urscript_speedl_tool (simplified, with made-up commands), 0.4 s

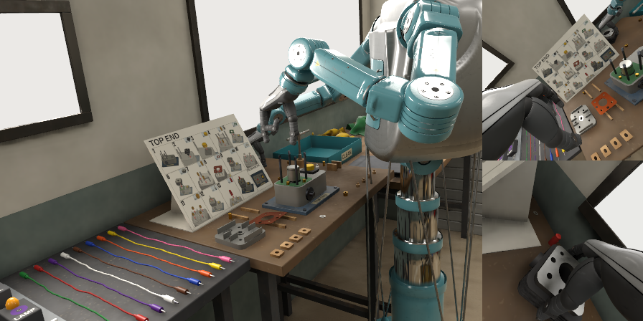R -9 456 1602, -4 100 0, -99 -4 13, 96, tips 17 -9 123, 21 108 122, 4 107 125. L 70 225 994, 0 100 0, 79 0 -62, 40, tips 15 -9 125, 15 -84 125, 6 -43 74. Base. Camera 498, -3 26 96, 99 10 0

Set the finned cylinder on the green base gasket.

right: speedl(in_tool([0.000, 0.001, -0.005, 0.00, 0.00, 0.00]), a=5)
right: rq_move(32)
right: set_thumb([-0.003, 0.000, 0.001])
right: set_index([0.000, -0.003, -0.001])
right: set_middle([0.000, 0.000, 0.000])
left: speedl(in_tool([0.000, 0.000, 0.000, 0.00, 0.00, 0.00]), a=5)
left: rq_move(149)
left: set_thumb([0.000, 0.000, 0.000])
left: set_index([0.000, 0.000, 0.000])
left: set_middle([0.000, 0.000, 0.000])
set_base([0.000, 0.000, 0.000])
